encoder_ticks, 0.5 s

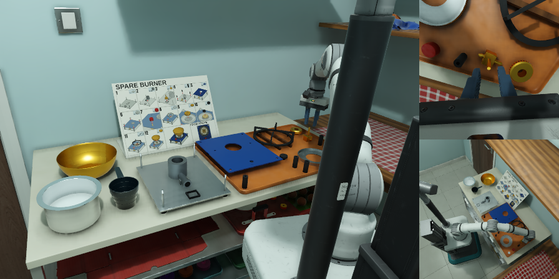R joints 22 52 61 0 68 28, 700 -260 92, -1 1 -100, 76 64 0, 28. Torso joints 435. Base. Camera -451 436 585, 89 -19 -42, -19 -98 3
2300,2637,2742,2049,2822,2363,28,435,0,0,2048

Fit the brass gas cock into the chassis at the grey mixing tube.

2299,2639,2759,2048,2802,2364,28,435,0,0,2048
